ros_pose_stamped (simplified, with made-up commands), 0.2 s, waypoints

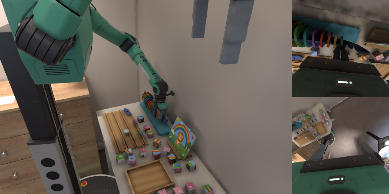R 420 -551 800, 0 0 -100, 0 -100 0, 110. L 481 206 98, 0 0 -100, 25 -97 0, 5. Base. Camera 292 -847 889, 8 85 -52, 99 -11 -2
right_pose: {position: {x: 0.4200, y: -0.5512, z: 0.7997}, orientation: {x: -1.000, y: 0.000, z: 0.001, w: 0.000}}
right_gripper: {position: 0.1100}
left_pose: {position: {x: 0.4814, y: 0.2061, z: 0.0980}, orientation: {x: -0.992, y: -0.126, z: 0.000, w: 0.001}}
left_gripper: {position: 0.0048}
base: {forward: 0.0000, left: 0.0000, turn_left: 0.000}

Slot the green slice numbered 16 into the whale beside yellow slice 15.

right_pose: {position: {x: 0.4204, y: -0.5510, z: 0.7997}, orientation: {x: -1.000, y: 0.000, z: 0.001, w: 0.000}}
left_pose: {position: {x: 0.4810, y: 0.2063, z: 0.0952}, orientation: {x: -0.993, y: -0.119, z: 0.000, w: 0.001}}
left_gripper: {position: 0.0148}
base: {forward: 0.0001, left: -0.0001, turn_left: -0.001}
